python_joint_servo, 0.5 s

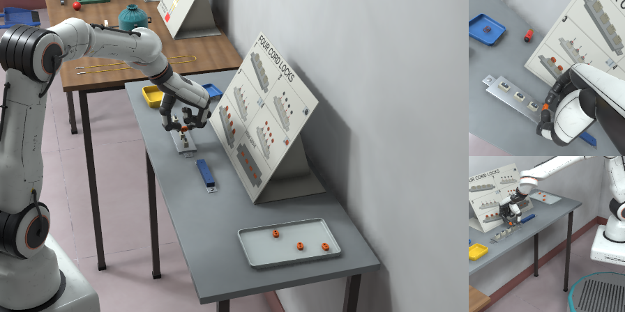R joints -29 15 102 -46 53 51, 619 236 44, -9 2 -100, 95 -29 -9, 4, tips 24 48 154, 26 84 156, 9 63 98, -14 58 87, -31 57 78. Torso joints 342. Base. Camera -268 -1226 1077, 49 68 -55, 82 -58 1
arm.servo_j([-0.503, 0.254, 1.777, -0.806, 0.919, 0.887])
arm.gripper.move(0.004)
arm.move_thumb(0.024, 0.048, 0.154)
arm.move_index(0.026, 0.084, 0.156)
arm.move_middle(0.009, 0.063, 0.098)
arm.move_ring(-0.014, 0.058, 0.087)
arm.move_little(-0.031, 0.057, 0.078)
torso.move(0.342)
base.move(0.000, 0.000, 0.000)

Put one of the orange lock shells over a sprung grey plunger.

arm.servo_j([-0.389, 0.181, 1.866, -0.337, 0.614, 0.145])
arm.gripper.move(0.001)
arm.move_thumb(0.025, 0.049, 0.153)
arm.move_index(0.026, 0.082, 0.155)
arm.move_middle(0.009, 0.062, 0.098)
arm.move_little(-0.030, 0.057, 0.078)
